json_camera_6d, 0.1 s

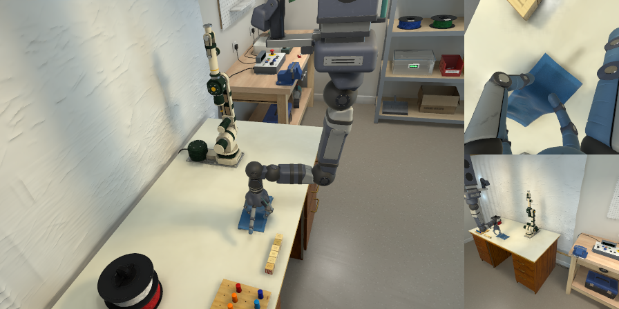R 118 266 1437, 12 81 57, -93 -11 35, 40, tips 0 -28 146, 115 0 129, 0 28 147, -115 0 129. Base. Camera 1894, -12 -81 -57
{"arm": {"position": [0.118, 0.266, 1.437], "rotation": [-0.349, 0.575, -0.740, -0.930, -0.112, 0.351], "gripper": 0.040, "thumb": [0.000, -0.028, 0.146], "index": [0.115, 0.000, 0.129], "middle": [0.000, 0.028, 0.147], "ring": [-0.115, 0.000, 0.129]}, "base": [0.000, 0.000, 0.000]}

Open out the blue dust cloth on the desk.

{"arm": {"position": [0.127, 0.282, 1.440], "rotation": [-0.314, 0.577, -0.754, -0.943, -0.098, 0.318], "gripper": 0.040, "thumb": [0.000, -0.028, 0.147], "index": [0.115, 0.000, 0.130], "middle": [0.000, 0.028, 0.147], "ring": [-0.115, 0.000, 0.129]}, "base": [0.000, 0.000, 0.000]}
